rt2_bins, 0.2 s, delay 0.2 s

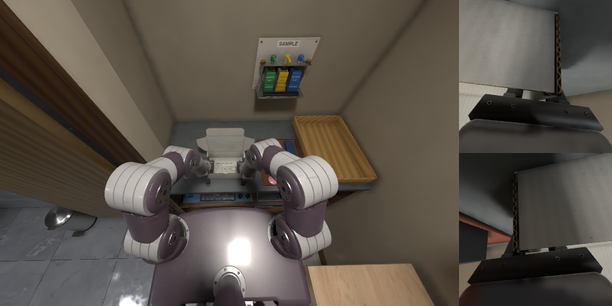R 484 -103 883, 67 -3 -74, 1 100 -3, 40. L 494 121 880, 62 0 -78, 2 100 2, 40. Base. Camera 12 -1 1708, 55 -1 -83, -2 -100 0

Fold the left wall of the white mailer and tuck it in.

0 128 128 128 128 128 128 147 128 129 128 128 128 128 203 128 128 128
